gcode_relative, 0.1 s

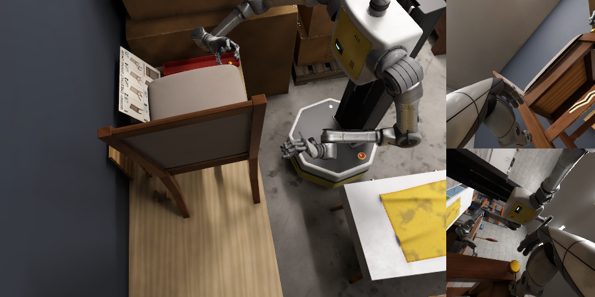R 562 -250 396, 17 99 -2, -90 16 40, 61, tips 12 12 134, 25 89 135, 7 90 135, -11 43 71. L 485 220 259, 100 -4 -5, -5 10 -99, 57, tips 13 -14 134, 25 -87 135, 6 -88 135, -11 -89 131. Base. Camera 825 748 1598, -6 -44 -90, -93 34 -10

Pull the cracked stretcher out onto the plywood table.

T1 G91 G1 X0.0 Y0.0 Z0.0 A1.9 B11.8 C0.3 S61.3
T2 G91 G1 X7.6 Y-21.5 Z-4.7 A-1.2 B-0.5 C-0.8 S56.4
